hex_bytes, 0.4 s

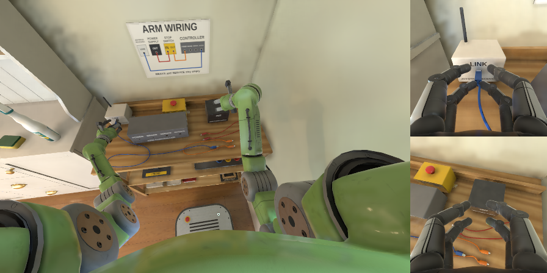R 88 522 534, -26 74 62, 92 0 39, 27, tips 19 -21 146, 18 22 147, -18 22 147, -18 -21 147. L -562 673 524, -14 32 94, 99 4 13, 28, tips 18 23 147, 18 -22 147, -18 -10 147, -18 9 146. Base. Camera 739, 0 84 54, 100 0 0

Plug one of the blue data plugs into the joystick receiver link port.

7FF7FF7FC800800800C918008008008008008008008008008008008008137F5841800800800C618008008008008008008007B2823800800800800800800
